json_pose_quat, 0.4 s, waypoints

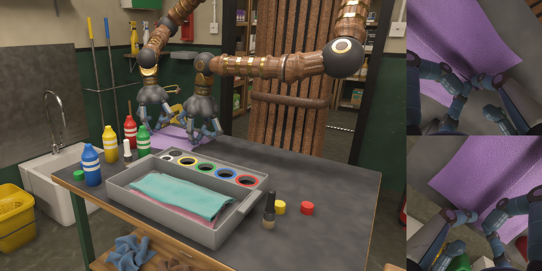R 429 -383 25, 4 12 -99, 100 -1 4, 21, tips 0 -5 176, 34 0 132, 1 36 186, -34 0 132. L 428 -172 22, 1 -12 -99, -100 1 -1, 4, tips 0 6 176, 35 0 132, 1 -18 181, -34 0 132. Base. Camera 1231 398 428, -77 -52 -37, -56 83 0
{"right": {"position": [0.429, -0.383, 0.025], "rotation": [0.030, -0.707, -0.704, -0.059], "gripper": 0.021, "thumb": [0.000, -0.005, 0.176], "index": [0.034, 0.000, 0.132], "middle": [0.001, 0.036, 0.186], "ring": [-0.034, 0.000, 0.132]}, "left": {"position": [0.428, -0.172, 0.022], "rotation": [0.038, 0.703, -0.709, 0.048], "gripper": 0.004, "thumb": [0.000, 0.006, 0.176], "index": [0.035, 0.000, 0.132], "middle": [0.001, -0.018, 0.181], "ring": [-0.034, 0.000, 0.132]}, "base": [0.000, 0.000, 0.000]}

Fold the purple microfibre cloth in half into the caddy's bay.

{"right": {"position": [0.425, -0.382, 0.019], "rotation": [0.024, -0.706, -0.705, -0.064], "gripper": 0.006, "index": [0.034, 0.000, 0.133], "middle": [0.000, 0.023, 0.182], "ring": [-0.034, 0.000, 0.133]}, "left": {"position": [0.426, -0.172, 0.020], "rotation": [0.031, 0.703, -0.709, 0.055], "gripper": 0.000, "middle": [0.000, -0.006, 0.176], "ring": [-0.034, 0.000, 0.133]}}
